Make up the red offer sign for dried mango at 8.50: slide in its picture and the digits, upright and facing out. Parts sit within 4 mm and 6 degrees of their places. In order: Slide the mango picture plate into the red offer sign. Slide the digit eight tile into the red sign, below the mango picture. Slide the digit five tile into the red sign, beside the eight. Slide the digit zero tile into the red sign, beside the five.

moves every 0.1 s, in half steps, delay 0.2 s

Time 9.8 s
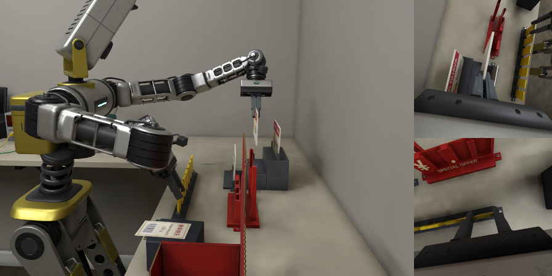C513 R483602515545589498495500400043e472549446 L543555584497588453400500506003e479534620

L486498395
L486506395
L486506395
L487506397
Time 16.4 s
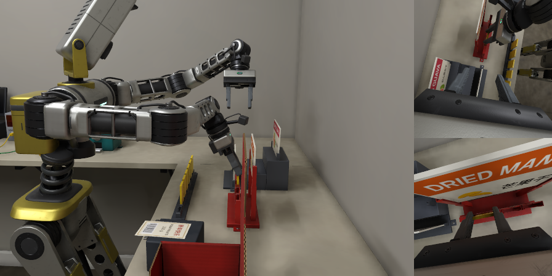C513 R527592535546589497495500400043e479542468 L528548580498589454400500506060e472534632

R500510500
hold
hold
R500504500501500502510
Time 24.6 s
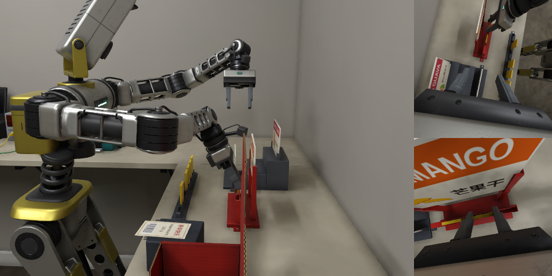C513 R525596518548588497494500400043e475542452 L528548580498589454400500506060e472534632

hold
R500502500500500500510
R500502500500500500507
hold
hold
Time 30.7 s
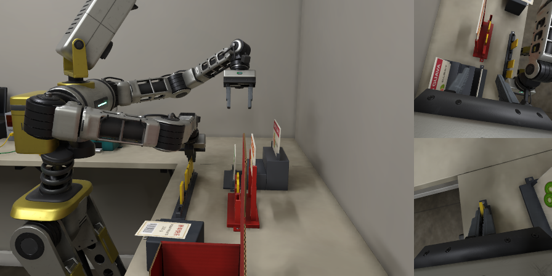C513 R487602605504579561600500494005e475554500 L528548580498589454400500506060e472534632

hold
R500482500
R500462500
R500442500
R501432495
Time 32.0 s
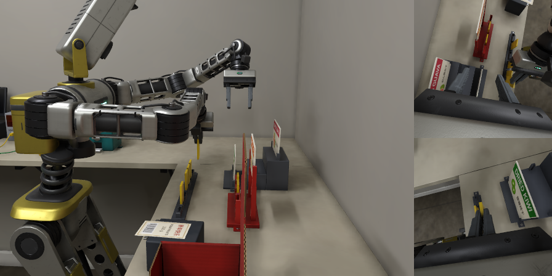C513 R494579581504579561600500494005e480543479 L528548580498589454400500506060e472534632

R516502392
R517504393
R516504394e468506412
R516504394e463502415
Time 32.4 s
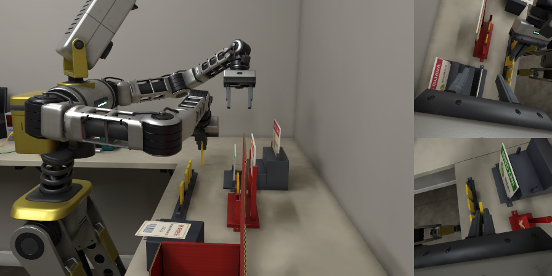C513 R498579558504579561600500494005e477545458 L528548580498589454400500506060e472534632

R517502393e457502416
R517504393
R517502393
R520502394
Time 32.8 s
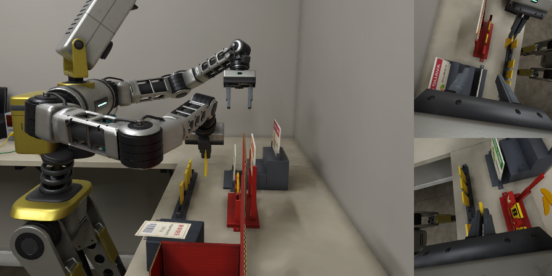C513 R501579535504579561600500494005e469546439 L528548580498589454400500506060e472534632

R537504403
R555506415
R574508439
R580508463
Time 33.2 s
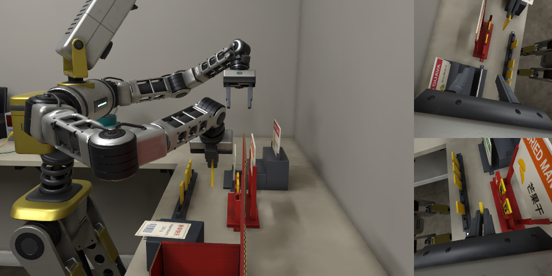C513 R507580513504579561600500494005e459547426 L528548580498589454400500506060e472534632

R566506483
R544504493
R522502499
hold
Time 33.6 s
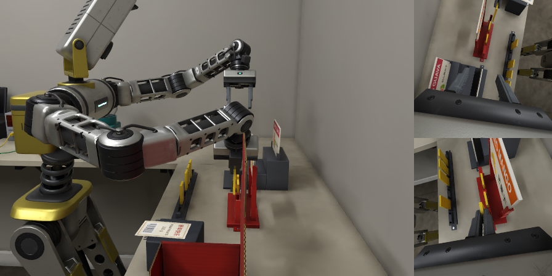C513 R521581505503579561600500495005e461548429 L528548580498589454400500506060e472534632

hold
hold
R499508498
R499518498501500497500
R499524498
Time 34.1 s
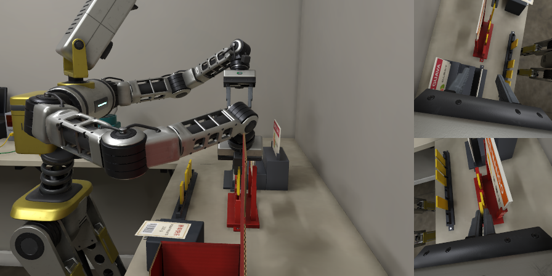C513 R523581505504579561600500494005e463548431 L528548580498589454400500506060e472534632

R499524498
R500530500
R500538500
R500542500
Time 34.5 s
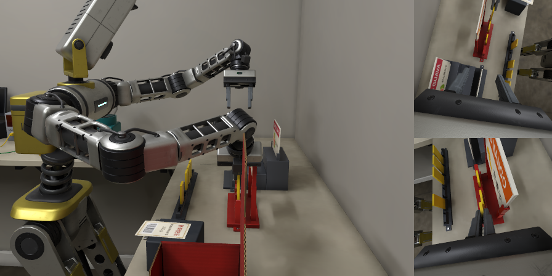C513 R523586505504579561600499494005e462550430 L528548580498589454400500506060e472534632

R500538500
R500530500
R500520500
R500510500
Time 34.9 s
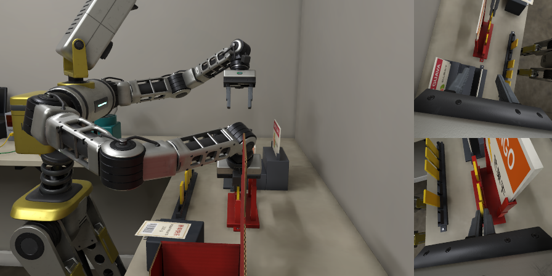C513 R523594505504579561600499494005e461554430 L528548580498589454400500506060e472534632

hold
hold
R500502500500500500517
hold
hold
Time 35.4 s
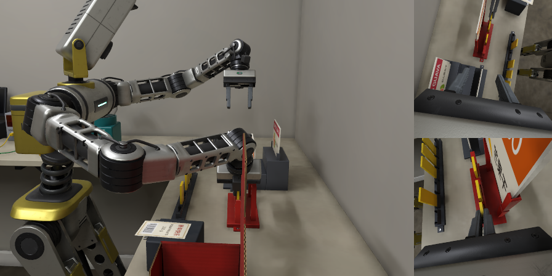C513 R523597505504579561600499494005e461555431 L528548580498589454400500506060e472534632

hold
hold
hold
R500480500
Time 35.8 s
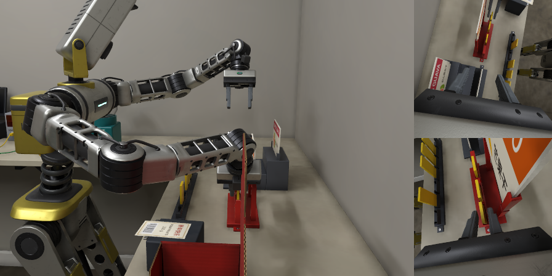C513 R523597505504579561600499494022e461555431 L528548580498589454400500506060e472534632

R499460498e505474497
R493438495
R478428490500500500538
R450432485
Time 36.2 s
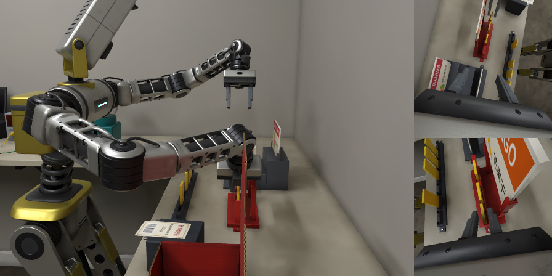C513 R523593505505579561600499494022e461553430 L528548580498589454400500506060e472534632

R426444480
R419454479
R426460480
R445470485
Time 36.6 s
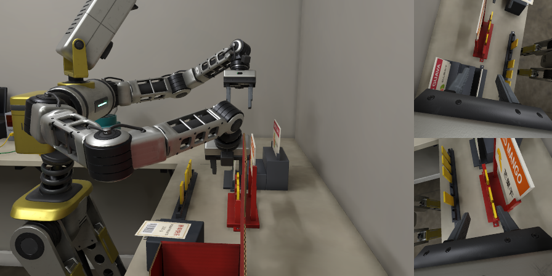C513 R513579502505579561600498494060e456547423 L528548580497589454400500506060e472534632

R465480490499498503500
R482492497
R495498499
hold
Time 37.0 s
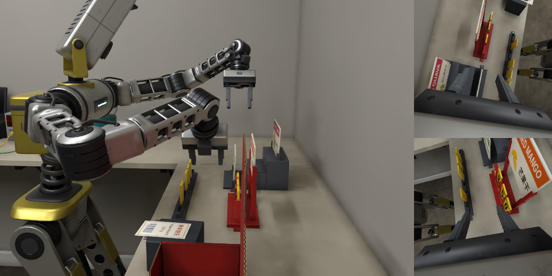C513 R501572499504579561600499494060e448544416 L528548580498589454400500506060e472534632

R500500500
hold
hold
hold
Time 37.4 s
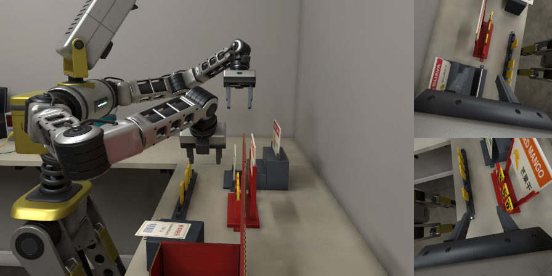C513 R500572499504579561600499495060e447544416 L528548580498589454400500506060e472534632

hold
hold
hold
hold
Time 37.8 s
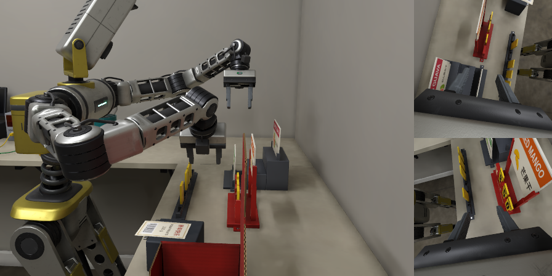C513 R500572499504579561600499495060e447544416 L528548580498589454400500506060e472534632

hold
hold
hold
hold
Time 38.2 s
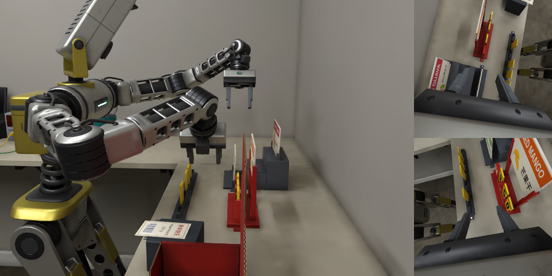C513 R500572499504579561600499495060e447544416 L528548580498589454400500506060e472534632

hold
hold
hold
hold
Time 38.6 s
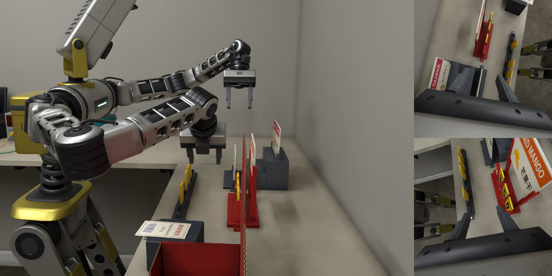C513 R500572499504579561600499495060e447544416 L528548580498589454400500506060e472534632

done
